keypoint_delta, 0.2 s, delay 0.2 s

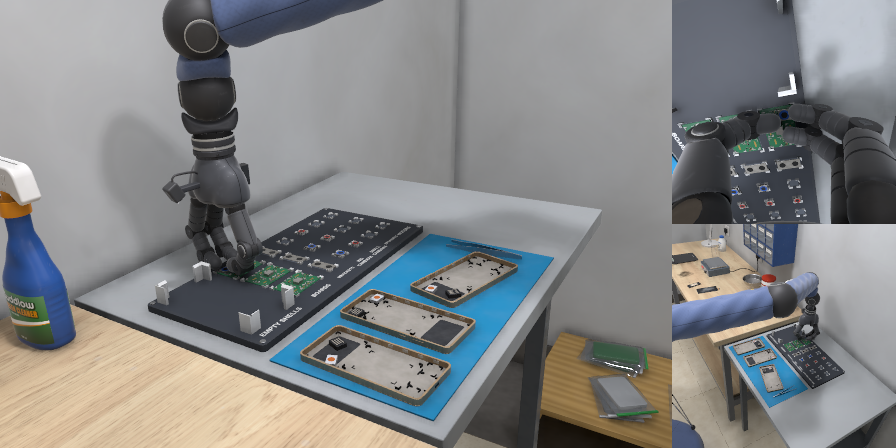R -178 392 840, 1 100 0, -67 1 74, 5, tips 0 -16 159, 15 14 160, -15 9 159. Base. Camera 407, -1 36 93, 100 4 0

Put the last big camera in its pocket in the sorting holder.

R500497500497500504504500496t500503499i500496499m500501500 B500500500
